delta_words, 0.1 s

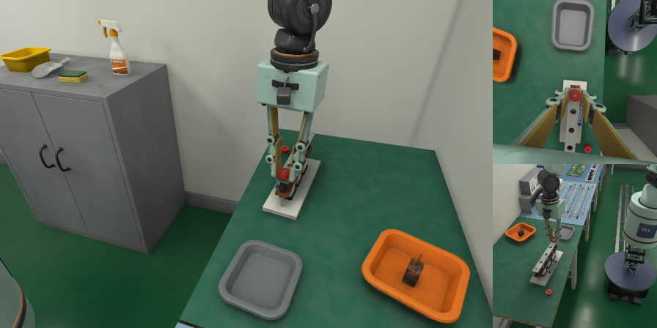R 89 409 592, 0 100 0, -90 0 45, 30. Base. Camera 543, 0 56 83, 100 0 0

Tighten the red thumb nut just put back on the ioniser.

R cw 20 close 30 B500500500
